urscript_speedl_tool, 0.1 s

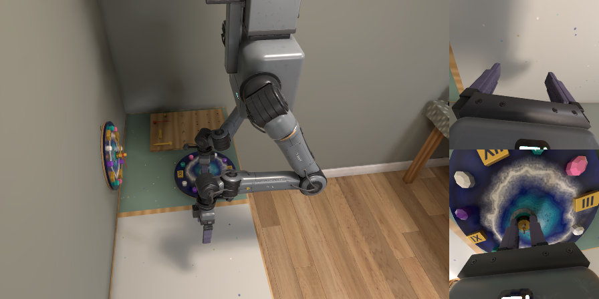R -62 1192 1041, 0 100 0, 2 0 100, 25. L -47 1062 638, -6 98 -19, 22 -18 -96, 94. Base. Camera 1233, 2 71 70, 100 -3 0

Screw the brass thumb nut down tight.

speedl(in_tool([0.000, 0.000, 0.000, 0.00, 0.00, 0.00]), a=5) # right
rq_move(206) # right
speedl(in_tool([0.000, 0.000, 0.000, 0.00, 0.00, 0.00]), a=5) # left
rq_move(0) # left
set_base([0.000, 0.000, 0.00])
